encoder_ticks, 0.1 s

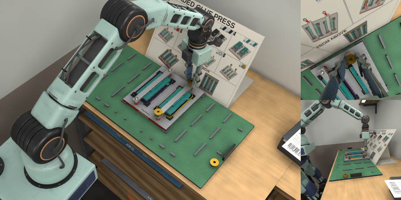R joints 9 52 -4 73 4 55 8, 627 -124 79, 0 0 -100, -37 -93 0, 28. Torso joints 410. Base. Camera -250 -516 1137, 52 34 -78, 56 -83 1
2156,2639,2004,2878,2091,2679,2138,28,410,0,0,2048

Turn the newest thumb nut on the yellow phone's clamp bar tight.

2112,2642,1931,2885,2162,2677,2420,0,410,0,0,2048
